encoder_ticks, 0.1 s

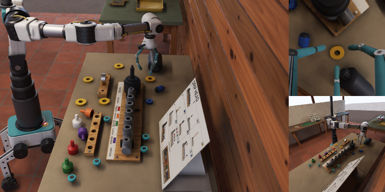R joints 104 40 -103 49 -79 88 99, 714 -342 86, -1 2 -100, 2 100 2, 69, tips 0 -41 200, 35 21 199, -35 21 199. Torso joints 269. Base. Camera 161 -1888 1024, 27 78 -56, 95 -31 2
3229,2504,872,2604,1146,3047,3177,69,0,-41,200,35,21,199,-35,21,199,269,0,0,2048

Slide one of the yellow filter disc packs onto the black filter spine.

3191,2462,869,2557,1139,3012,3194,70,0,-41,200,35,21,199,-36,21,199,269,0,0,2048
